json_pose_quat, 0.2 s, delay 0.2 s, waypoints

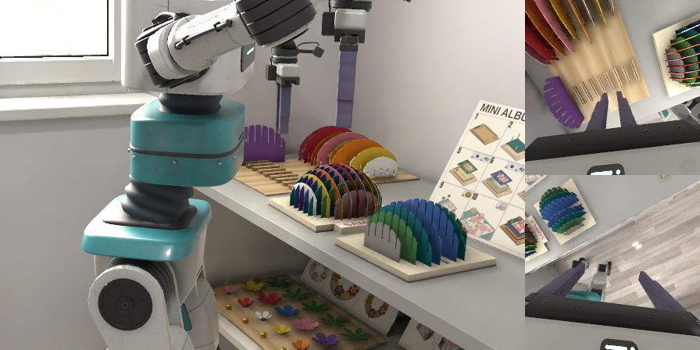R 329 -200 326, 0 0 -100, 0 -100 0, 128. L 172 565 141, 1 0 -100, 32 -95 0, 21. Base. Camera 334 -1607 573, -9 96 -25, 99 11 4
{"right": {"position": [0.329, -0.200, 0.326], "rotation": [0.001, -1.000, 0.000, 0.000], "gripper": 0.128}, "left": {"position": [0.172, 0.565, 0.141], "rotation": [0.002, 0.986, 0.164, 0.004], "gripper": 0.021}, "base": [0.000, 0.000, 0.000]}

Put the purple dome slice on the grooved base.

{"left": {"position": [0.101, 0.687, 0.140], "rotation": [-0.001, 0.955, 0.298, 0.004]}}
